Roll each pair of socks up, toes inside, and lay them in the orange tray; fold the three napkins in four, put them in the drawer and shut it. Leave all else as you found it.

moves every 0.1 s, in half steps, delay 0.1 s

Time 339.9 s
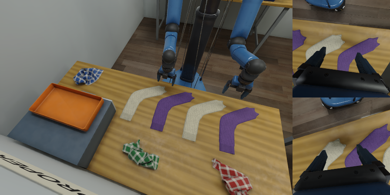C557 R530699410500600500591500458094e543651488 L626685372500600500591500459094e641652446

hold
B502497501
B506491502
B512482504
B519472506
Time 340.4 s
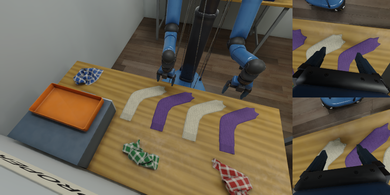C557 R528699409500600500591500459094e541651487 L625685371500600500591500459094e639652446

B524464507
B528458508
B531455510
B533452511
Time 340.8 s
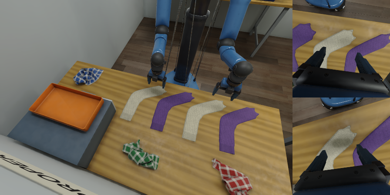C557 R510699404500600500592500461094e525651483 L608685368500600500592500461094e623652444

B533451511
B533452510
B531455510
B528459509
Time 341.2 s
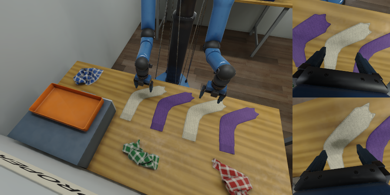C557 R489699396500600500593500464094e500651476 L587685364500600500593500464094e600652440

B524465508
B519472506
B513480504
B507489502
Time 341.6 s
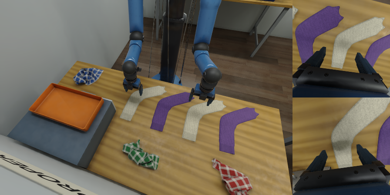C557 R473700390500600500594500466094e482651470 L573686360500600500594500466094e583652436

hold
hold
R498496506 L511502499498504499500 B500500500
R487494509498500501500 L515504492496508499500
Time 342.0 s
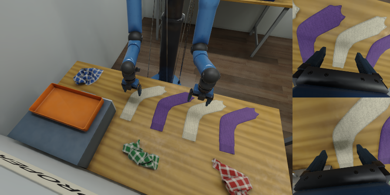C557 R472699390500600500594500466094e479651469 L572685360500600500594500466094e580652436

R472492517496500501500 L521510483492514498500
R460490524496500501500 L529514477488520497495
R452486530493500502500 L543516475485526494500
R450482536493500504500 L552518471483528493493
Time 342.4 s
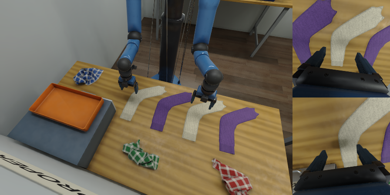C557 R465697394499600497594500466094e478652473 L577688356502600493589495455094e581652436

R450480538493500504500 L556518470484530491500
R448480537493500504500 L556516472484530489496
R444482536493500502500 L555516474487528488500
R444482534493500502500 L555514476487528486497
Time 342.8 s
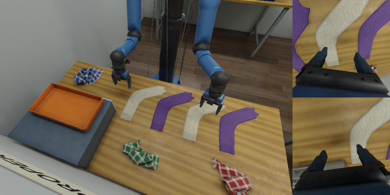C557 R454693402497599491594500466094e476655481 L590692350506598481576483437085e584653438

R446482535493500504500 L556512481486530483500
R446482536493500504500 L555512482486528483500
R446482536493500504500 L557510483488528482500
R448482537493500504500 L558508486491528481496
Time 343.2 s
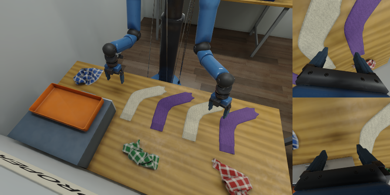C557 R442689410495599485594500467094e475656488 L602695345512595470558469424082e586654441

R446482535493500504500 L557508489492526479500
R446482535493500502500 L555508491492526479497
R446482536493500502500 L557506491492526477500
R446482536493502504500 L556504493492526477500
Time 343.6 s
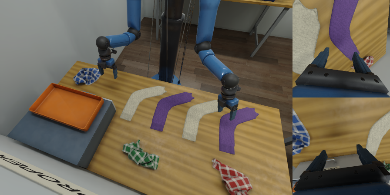C557 R430685418493597479594500467094e475657492 L615697343519590461535457417075e588654443

R446480535493502504500 L555504497495524476500
R446482535493500504500 L555504497495524474496
R451484532494500505500 L554504499497524474500
R459486528495500503500 L554502501499522475500
